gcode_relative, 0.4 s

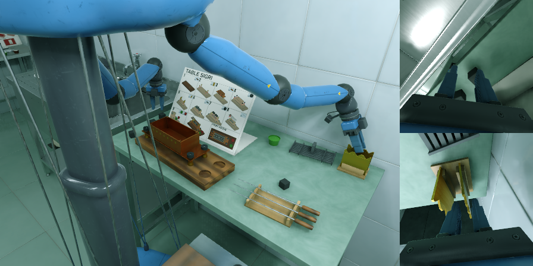R 456 -768 94, -17 -47 -87, 94 -34 0, 25. L 591 170 57, -1 0 -100, 20 -98 0, 36. Base. Camera -608 -497 704, 81 29 -51, 34 -94 0

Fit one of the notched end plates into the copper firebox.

T1 G91 G1 X0.1 Y-0.6 Z-5.4 A0.0 B0.0 C0.0 S1.3
